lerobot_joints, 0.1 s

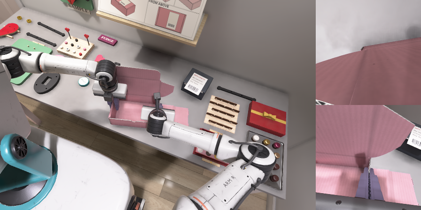R joints 73 39 -105 118 -160 66 -92, 509 -100 843, 67 15 -73, 22 -98 0, 2. L joints 75 27 -91 98 -104 85 -95, 435 93 831, 0 2 -100, 24 -97 -2, 14. Torso joints 375. Base. Camera 90 -191 1601, 48 11 -87, 34 -94 7
{"right_j1.pos": 73.1, "right_j2.pos": 39.0, "right_j3.pos": -105.4, "right_j4.pos": 118.0, "right_j5.pos": -160.1, "right_j6.pos": 66.1, "right_j7.pos": -91.8, "right_grip.pos": 1, "left_j1.pos": 75.1, "left_j2.pos": 27.3, "left_j3.pos": -91.3, "left_j4.pos": 98.1, "left_j5.pos": -104.4, "left_j6.pos": 84.9, "left_j7.pos": -94.5, "left_grip.pos": 11, "t1.pos": 375.3, "forward.pos": 0.0, "left.pos": 0.0, "turn_left.pos": 0.0}

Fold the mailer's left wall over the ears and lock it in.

{"right_j1.pos": 73.2, "right_j2.pos": 38.6, "right_j3.pos": -105.6, "right_j4.pos": 116.9, "right_j5.pos": -159.0, "right_j6.pos": 65.7, "right_j7.pos": -92.4, "right_grip.pos": 0, "left_j1.pos": 75.1, "left_j2.pos": 26.1, "left_j3.pos": -92.3, "left_j4.pos": 97.1, "left_j5.pos": -104.7, "left_j6.pos": 86.1, "left_j7.pos": -94.6, "left_grip.pos": 7, "t1.pos": 374.6, "forward.pos": 0.0, "left.pos": 0.0, "turn_left.pos": 0.0}
